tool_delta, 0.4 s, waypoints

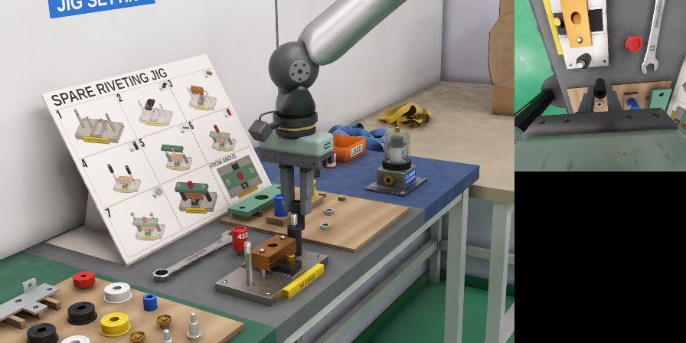R 48 421 1135, 0 100 1, -83 0 56, 21. Camera 495, -1 30 95, 100 4 0

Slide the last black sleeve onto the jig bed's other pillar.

R541494428500500500479
